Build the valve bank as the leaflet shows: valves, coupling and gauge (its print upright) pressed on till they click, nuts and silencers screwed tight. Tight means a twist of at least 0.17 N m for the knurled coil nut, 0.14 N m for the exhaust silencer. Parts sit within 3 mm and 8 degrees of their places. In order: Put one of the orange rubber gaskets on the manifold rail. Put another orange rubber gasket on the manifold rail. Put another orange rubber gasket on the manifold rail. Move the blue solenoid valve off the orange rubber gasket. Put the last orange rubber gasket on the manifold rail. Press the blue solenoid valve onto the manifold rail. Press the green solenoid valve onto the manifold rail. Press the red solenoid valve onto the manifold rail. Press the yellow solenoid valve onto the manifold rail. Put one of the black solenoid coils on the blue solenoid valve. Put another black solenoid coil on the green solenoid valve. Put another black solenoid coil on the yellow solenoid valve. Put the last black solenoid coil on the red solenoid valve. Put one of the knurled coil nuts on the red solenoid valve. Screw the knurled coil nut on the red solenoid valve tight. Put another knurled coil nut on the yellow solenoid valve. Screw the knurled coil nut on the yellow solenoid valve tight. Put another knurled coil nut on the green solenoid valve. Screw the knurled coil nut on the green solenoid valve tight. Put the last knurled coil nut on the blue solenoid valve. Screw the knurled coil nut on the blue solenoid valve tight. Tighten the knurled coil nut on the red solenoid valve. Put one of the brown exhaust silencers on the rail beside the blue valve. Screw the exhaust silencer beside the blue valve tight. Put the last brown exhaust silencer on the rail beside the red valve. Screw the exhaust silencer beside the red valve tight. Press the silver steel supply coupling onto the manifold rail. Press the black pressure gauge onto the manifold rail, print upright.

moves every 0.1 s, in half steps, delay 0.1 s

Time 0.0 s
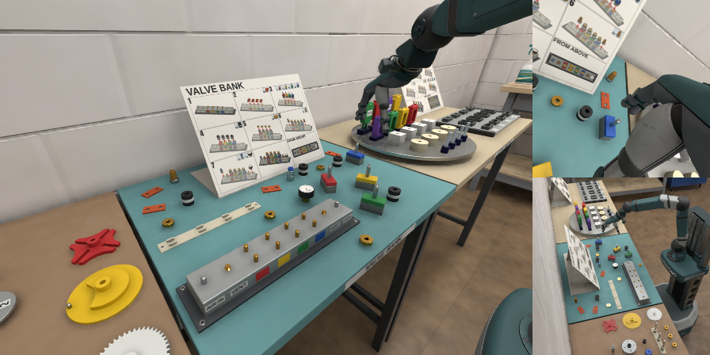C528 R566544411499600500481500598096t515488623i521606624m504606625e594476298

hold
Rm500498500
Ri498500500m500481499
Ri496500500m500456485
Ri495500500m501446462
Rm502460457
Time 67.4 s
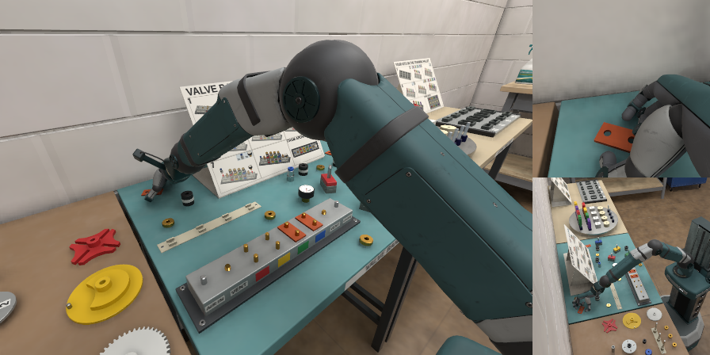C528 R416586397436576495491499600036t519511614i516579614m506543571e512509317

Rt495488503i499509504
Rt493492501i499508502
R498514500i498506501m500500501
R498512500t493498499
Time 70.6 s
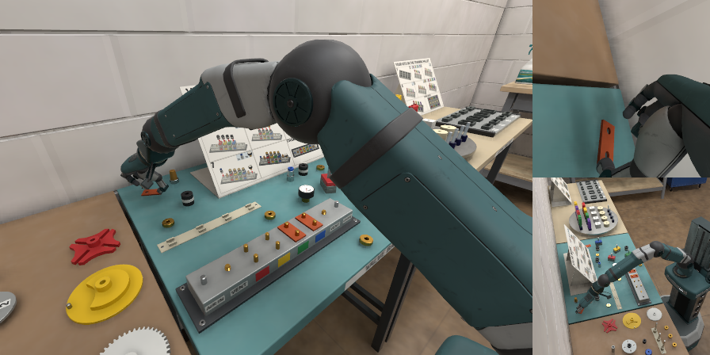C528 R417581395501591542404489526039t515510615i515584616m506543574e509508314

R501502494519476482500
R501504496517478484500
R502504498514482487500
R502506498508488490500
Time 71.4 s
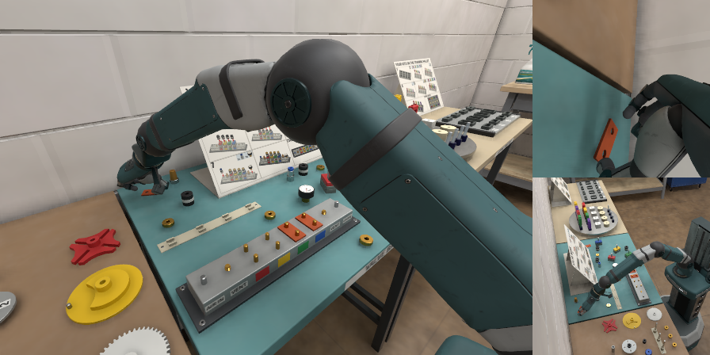C528 R417582394504584555400500506039t515510615i515584616m506543574e508508313

hold
R500500500
R500502502
R502510508
R501518514500502500500
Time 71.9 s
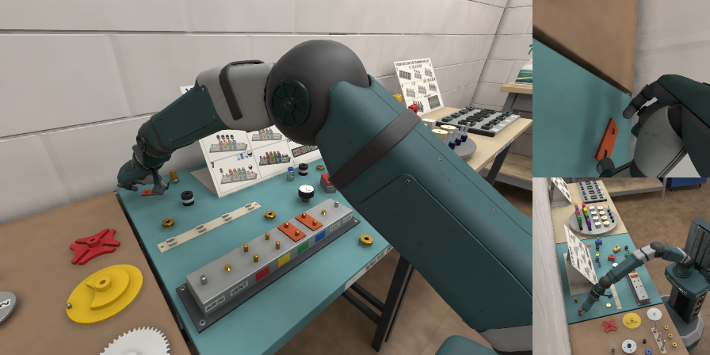C528 R417583394504583555400500506039t515510615i515584616m506543574e508509313

R501518514
R500514510500502500500
hold
R500508502
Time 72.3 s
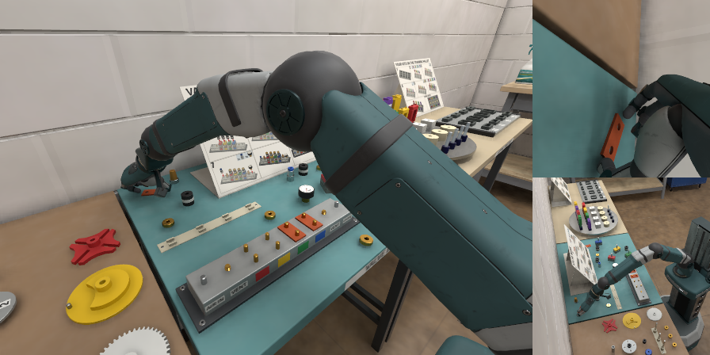C528 R417585397504584555400500508039t515510615i515584616m506543574e507511315

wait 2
R501514506t501505493i501495492
R500520508i501495493
R499518506t501504494i501496493
Rt502504498i501495498
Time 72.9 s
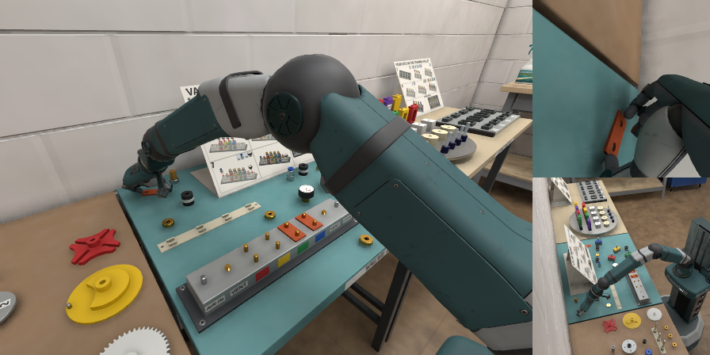C528 R417586398504583555400500508032t514514609i515580610m506543574e507512315

R500510500t502505499i501495499
Rt501500500i500499500
R500508498t501502500i500497500m500500498
Rt501503500m500500497
Rm500500497
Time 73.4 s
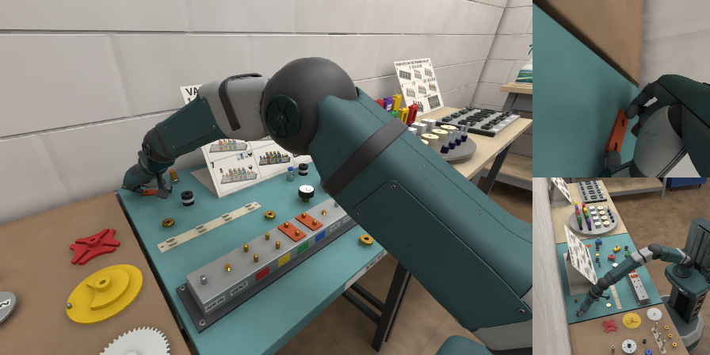C528 R417587398504583555400500508030t515516607i516578608m506543574e507512316

Ri500497499m500500497
R500508498496502499500m500500497
R500506500488510500500
R498504502478518503500m500500497
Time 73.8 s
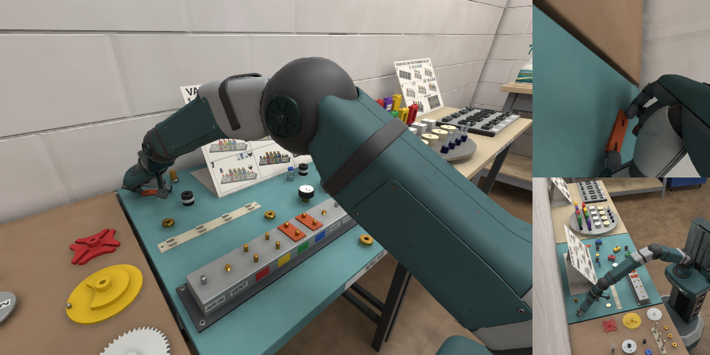C528 R417587398504584554400500509030t514516607i516578607m506544570e507512316

R498504502472524504500
R498504502473526506500
R501504504473528506500
R503504505475530507500
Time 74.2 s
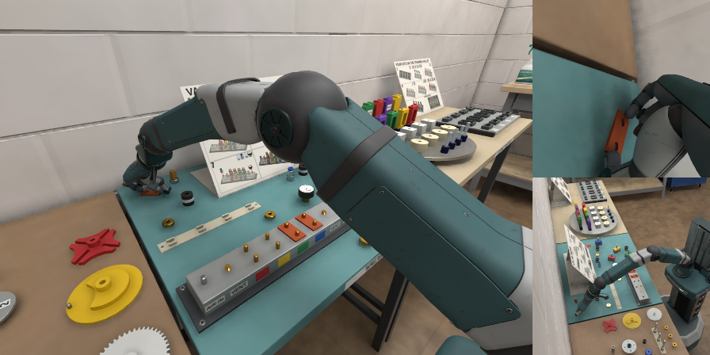C528 R417587398509593536403500526030t515516607i516578607m506544567e505517318

R503504505475530509500
R503504504477530509500
R501504504478530511500
R503504504478532511500
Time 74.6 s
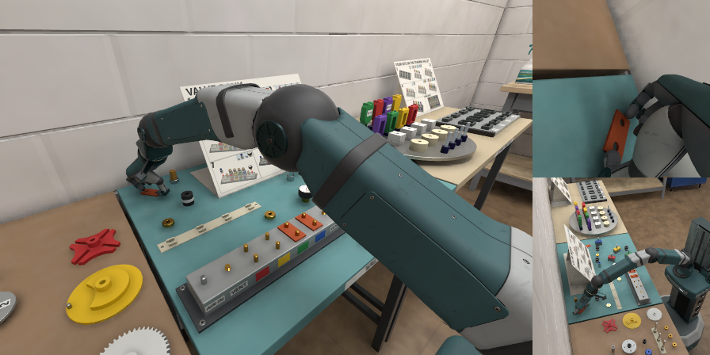C528 R417587397509598519411500545030t515516607i516578607m506544567e504520320

R503504504478532513500
R503506504480532512500
R503506504482532514500
R505506503482532514500
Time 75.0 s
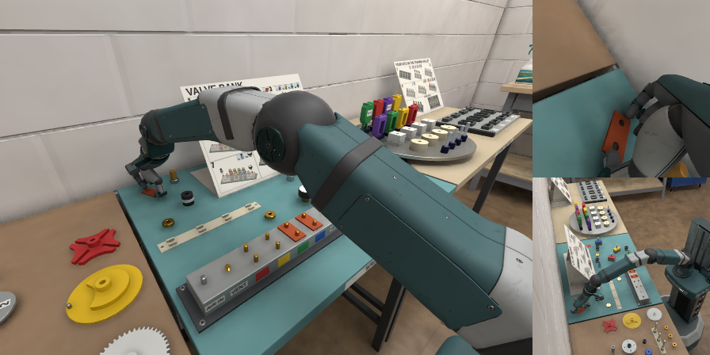C528 R417587397503600505421500561030t516516607i516578607m506544567e505521321

R505506503483532516500
R504506501485530515500
R504508501490520510500
R502510502
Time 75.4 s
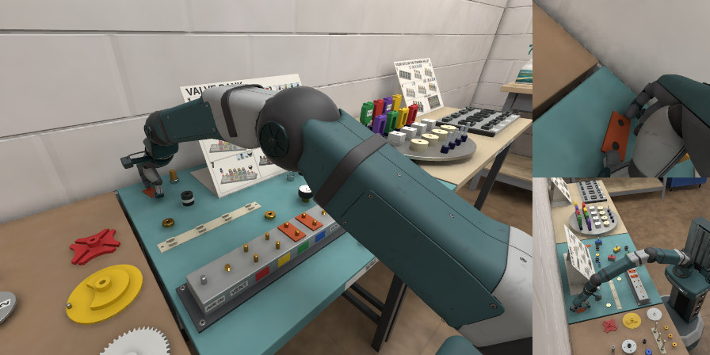C528 R417587397492600495436499577029t516516607i516578606m506544567e506519321

R502506502
R502502502
R502494502
R502484500
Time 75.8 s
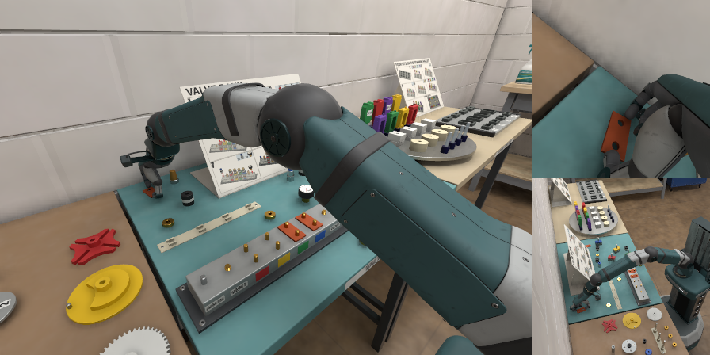C528 R417587397490599493439499579029t516516607i516577606m506544567e506519321

R500464498t500503499i500497500
R499442496m500501499
R499424486t501503500i500496501m500500508
R499444484500498500500t501503500i500496501
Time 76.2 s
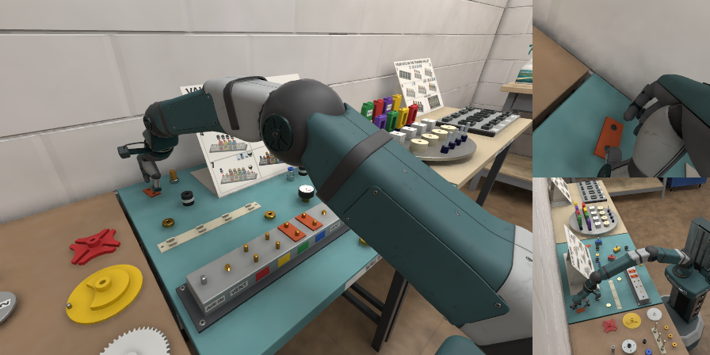C528 R417580397490599493439500579024t516520606i517574607m506544566e507517320

Ri501496501
Ri500495500
Rt501503500i501495500
R502500502t501503500i501495500
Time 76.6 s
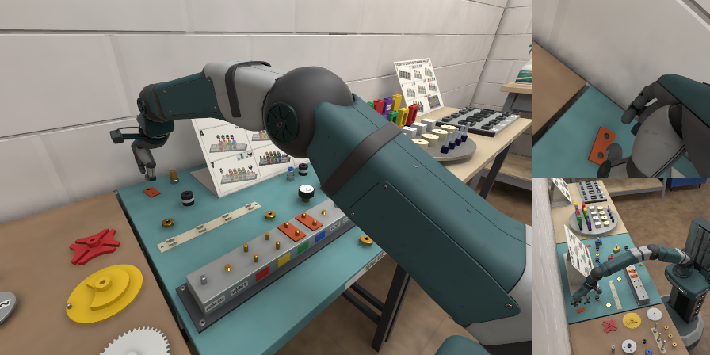C528 R417574395490599493438500579017t517523606i517568608m506543575e508515319

Rt500503500i500495500
R500500502t500503500i500495500
Rt500503500i500495500
Rt500504500i500495500
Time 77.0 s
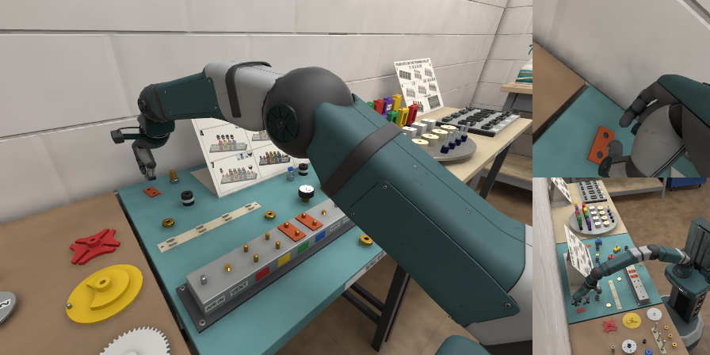C528 R417573396490599493438500579010t517527607i518562608m507543575e508515319

Rt500504500i500495500
Rt500504500i500495500
Rt501504500i501495500
Rt501504500i501495500
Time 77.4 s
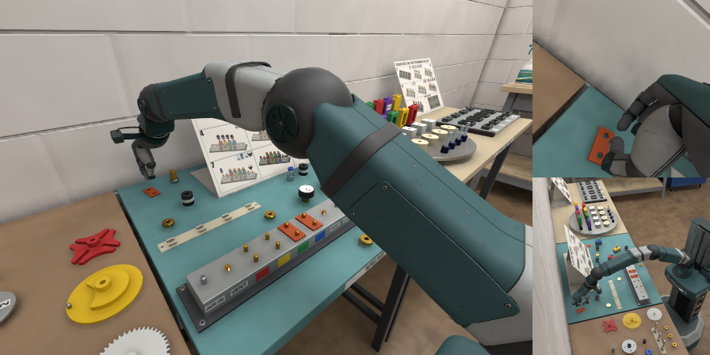C528 R417573395490599493438500579003t517532607i519556608m507543575e508515319

Rt500504500
Rt500501500i500502500
R500502502502498498500t499487499i498517499
R498508502504494497500t498479504i496528505
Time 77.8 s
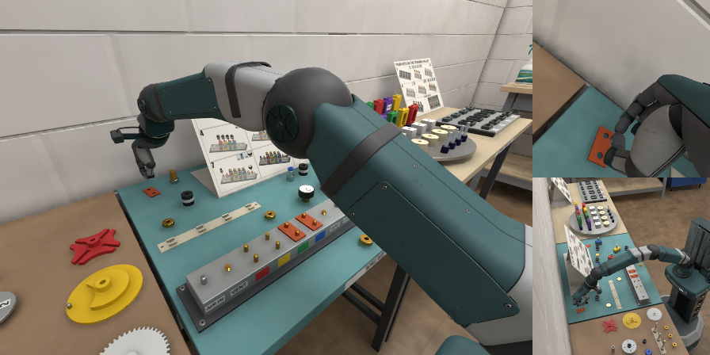C528 R417573396490599493438500579000t518535607i519554608m507544575e507515319

R499512504505492495500t496480506i496525505
R497516505505490493500t497487505
R497516505505488493500t498494502
R497518505507488492500
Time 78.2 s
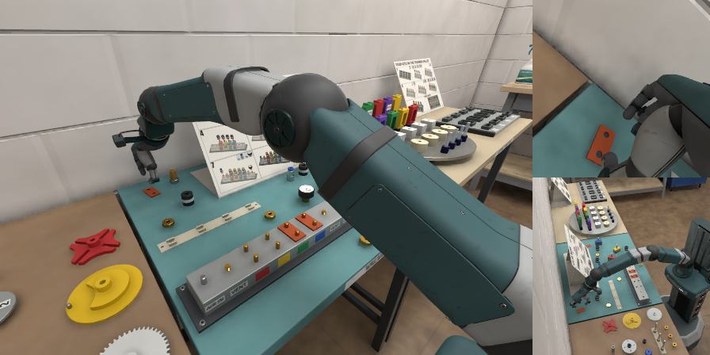C528 R417576396494600495434500575034t515514612i515581613m507544575e507517320

R499516504507488494500
R499514504505492495500t501500500
R498512502504494497500
R498510502502496498500
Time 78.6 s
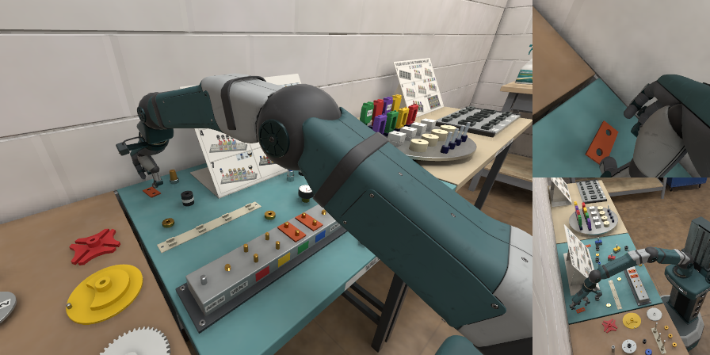C528 R417579398499600499428500569037t515511613i515582613m507544575e505520321

R498508500
R500508500502498500500
R500506500
hold
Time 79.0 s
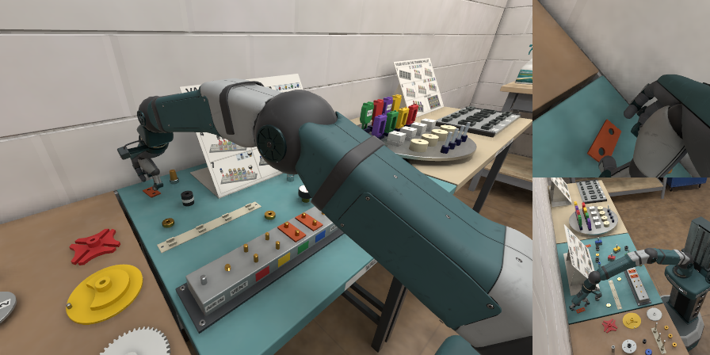C528 R416581398500600500427500568037t515512613i515583613m507544575e505520321

R500502500
hold
R500500500
hold
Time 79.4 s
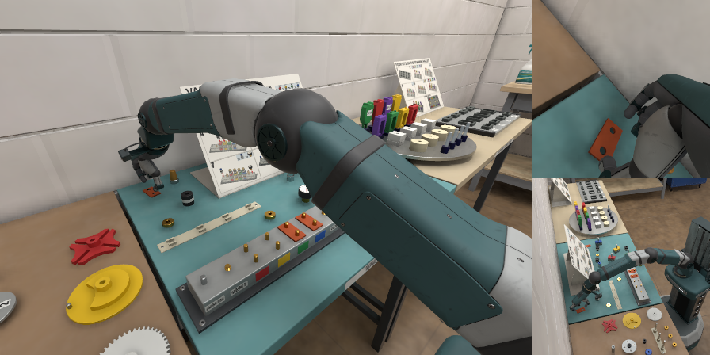C528 R416581398500600500427500568037t515512613i515583613m507544575e505520321

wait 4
R502500502
hold
hold
hold
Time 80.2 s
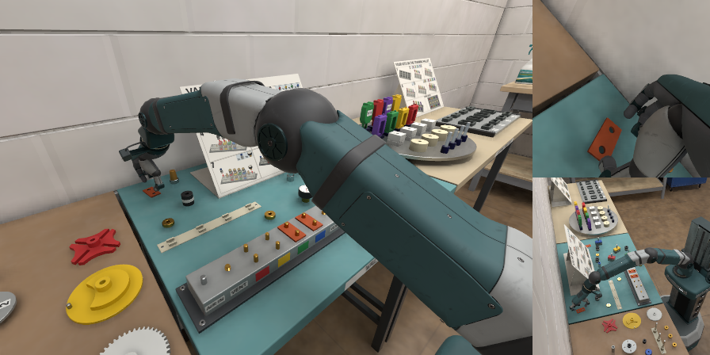C528 R417581398500600500427500568037t515512613i515583613m507544575e505520321

R498512498
R497524496
R498528498
R500522498
R500512500
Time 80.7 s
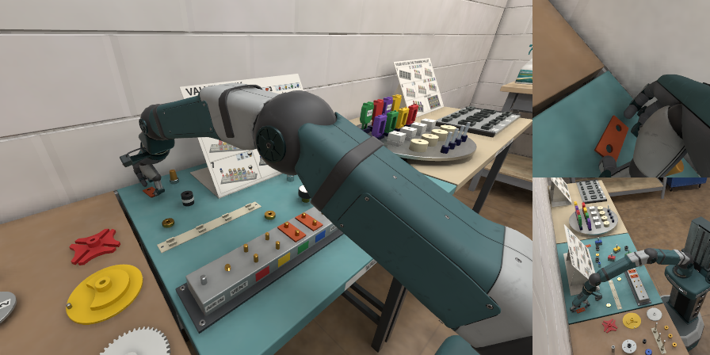C528 R416586398500600500427500568037t515511613i515583613m507544575e505521321

hold
hold
R500510500t501505495i501495495
R500516500
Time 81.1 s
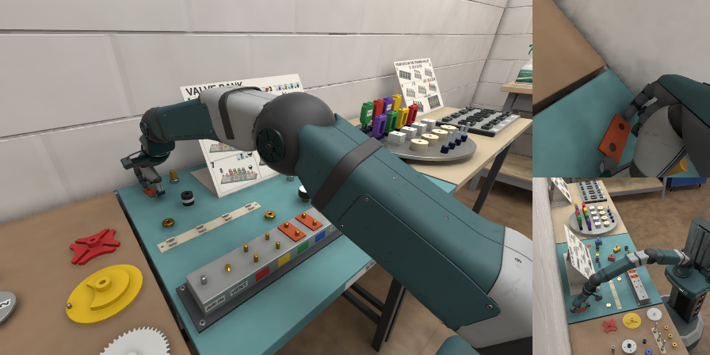C528 R416586398500600500427500568036t515512612i515582613m507544575e505521321

Rt501504496i501495496
R500508500t501499500i500501500
Rt500501500i500499500m500500499
Rt500502500i500498500m500500497
hold
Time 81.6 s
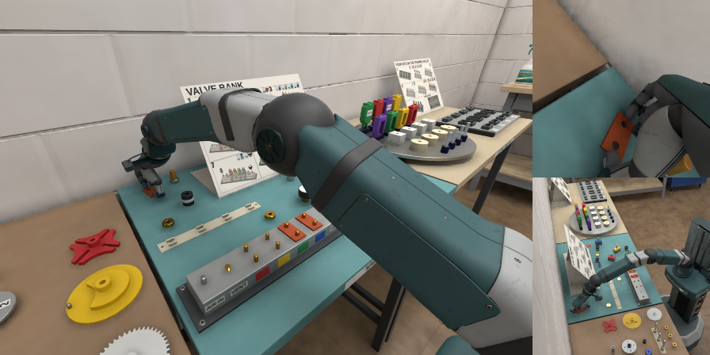C528 R416587398499600500427499568030t516516607i516578608m507544574e505521321

Rm500500497
Rm500500497
hold
R500506500498502500500m500500497
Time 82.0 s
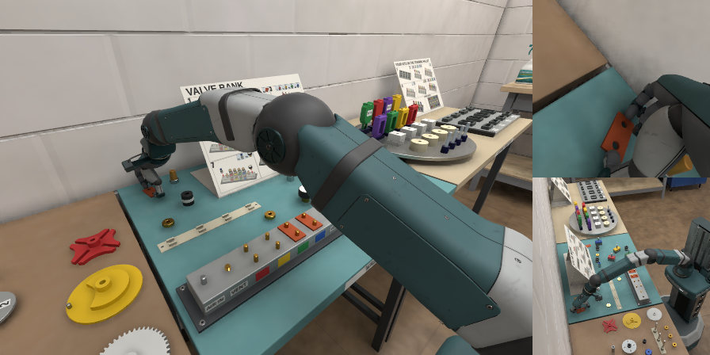C528 R416588398499600500427499568030t515516607i516578608m507544570e505521321

R500504502493510504500
R500504502489518508500
R502506502491514508500m500500498
R502506500496506503500
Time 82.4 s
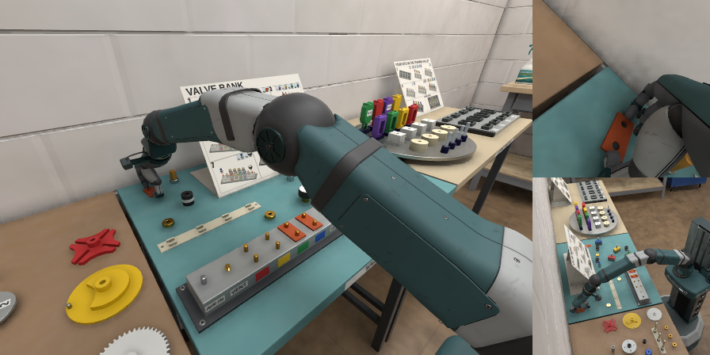C528 R416587398495600496432500574030t515516607i516578608m507544568e505522321

R500504500
R500500500
R500492500
R502482500t501503499i501496499
R502462500
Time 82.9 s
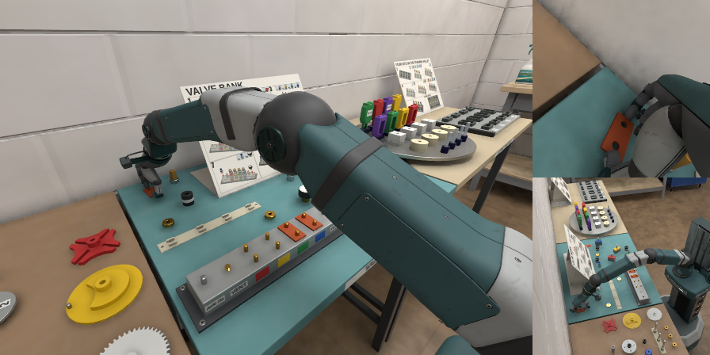C528 R416587397495600495433500574029t515517607i516578608m507544566e505521321

R505442497
R521426483
R540422465
R558436447
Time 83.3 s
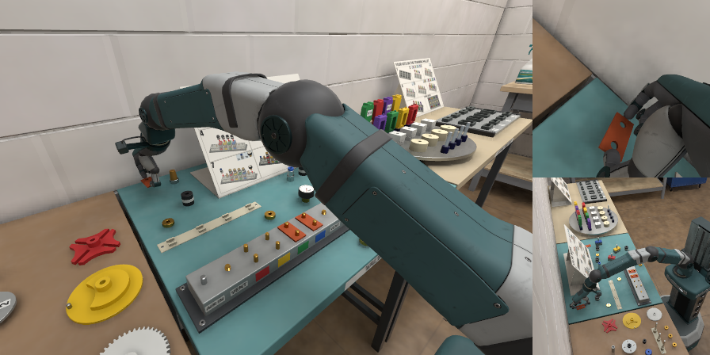C528 R419575395495600496433500574029t516517607i516578608m507544566e509511317

R570456436
R579476430
R583486428
R583496428498502498500
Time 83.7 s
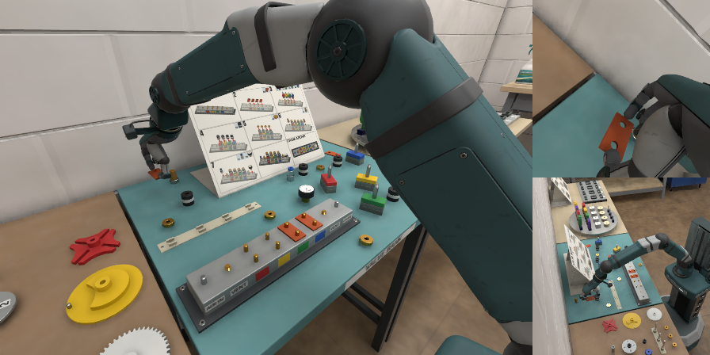C528 R431567384494600496433499574029t516517607i516578608m507544566e519496308

R583500428
R581500428
R579500430
R569502441
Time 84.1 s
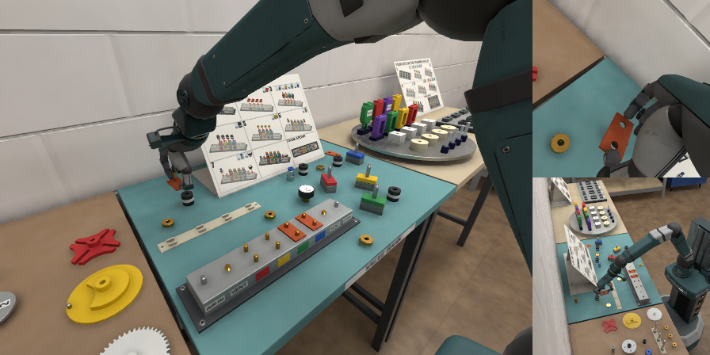C528 R450566367494600496434499575029t516517607i516578608m507544566e537482292

R554502454
R529502473
hold
R502500500
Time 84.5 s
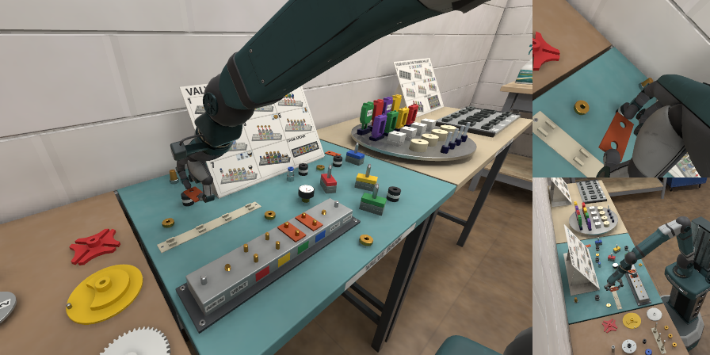C528 R459566359495600496434500575029t516517607i516578608m507544566e543479287

hold
B499500500
B490500500
B476500500
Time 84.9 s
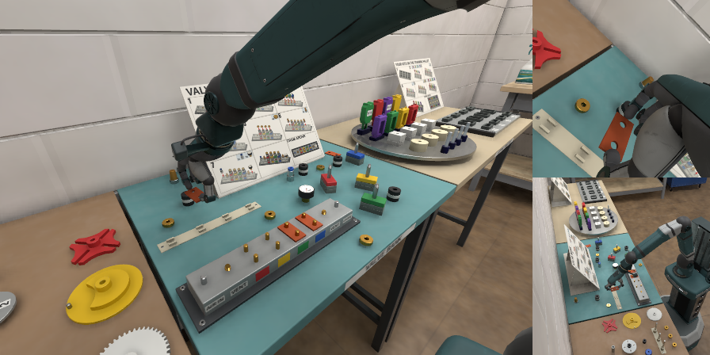C528 R460566359495600495434500575029t516517607i516578608m507544566e544479286

B464500500
B463500500
B473500500
hold
